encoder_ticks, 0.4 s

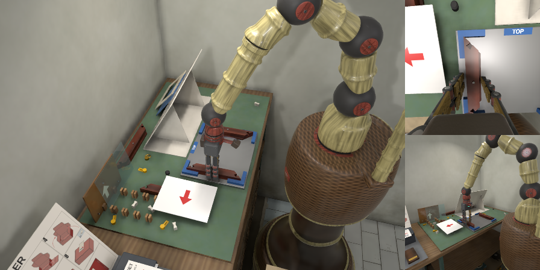R joints -2 11 38 103 -1 27 22, 499 13 50, 0 -1 -100, -35 -94 1, 44. Torso joints 297. Base. Camera 576 845 1035, -3 -72 -69, -100 7 -3
2030,2178,2484,3226,2041,2352,2303,44,297,0,0,2048

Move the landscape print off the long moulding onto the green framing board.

2021,2134,2472,3250,2027,2365,2296,16,297,0,0,2048
